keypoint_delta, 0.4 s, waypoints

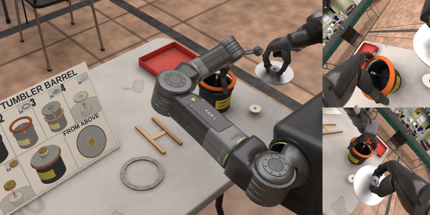R 390 889 1223, 0 100 0, -78 -1 63, 26, tips 15 24 124, 24 65 125, 6 65 125, -10 43 56, -22 42 51. L 208 948 1237, 0 100 2, 19 2 -98, 96, tips 16 26 114, 21 -119 116, 5 -121 117, -13 -117 115, -28 -109 99. Base. Camera 1062, 0 66 75, 100 -1 0

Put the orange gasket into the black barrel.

R500499500488501509511501491t502518495i498490497m500491497r500500500l500500500 L497514500506499499506500499t497498501i500508504m500505501r501505502l499498498 B500500500
